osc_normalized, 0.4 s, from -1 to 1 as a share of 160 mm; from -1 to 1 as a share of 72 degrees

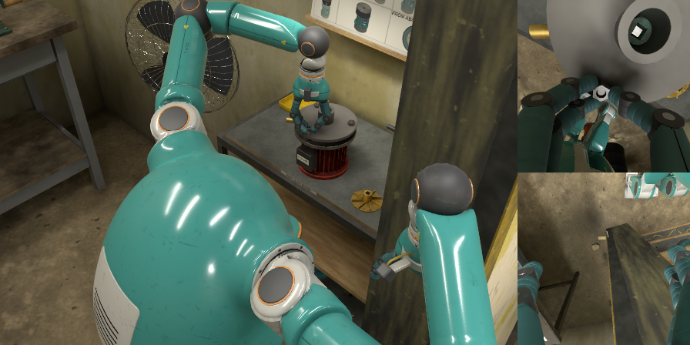R 182 -344 301, 0 0 -100, 0 100 0, 126, tips 0 -75 146, 12 74 147, -12 74 147. L 412 240 179, -1 0 -100, 62 -78 -1, 7, tips 0 13 145, 12 -14 147, -12 -10 147. Base. Camera -272 -660 1024, 38 64 -66, 85 -53 -3

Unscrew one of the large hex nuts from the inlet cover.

[0.000, 0.000, 0.000, 0.000, 0.000, 0.000, -1.00, 0.000, 0.000, 0.000, 0.000, 0.000, 0.000, 0.000, 0.000, 0.000, 0.007, 0.017, -0.001, 0.004, -0.001, 0.656, 1.00, 0.000, -0.006, -0.004, 0.000, 0.008, -0.004, 0.000, 0.010, -0.005, 0.000, 0.000, 0.000]
